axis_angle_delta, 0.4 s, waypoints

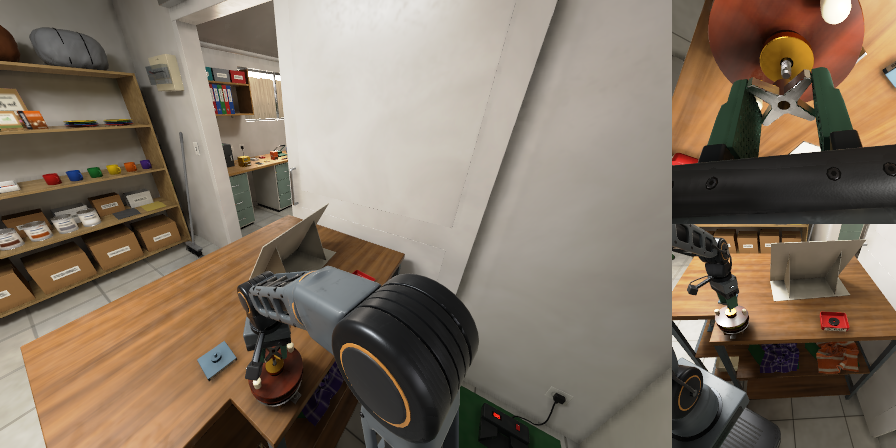R 416 113 984, -1 -1 -100, 24 97 -1, 40. Base. Camera 45 127 1511, 80 -39 -46, -44 -90 1

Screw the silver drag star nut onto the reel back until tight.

position: -0.1 0.3 -0.6; rotation: 0.25 -0.11 0.96 1.5; gripper: 2.5
base: 0.0 0.0 0.0
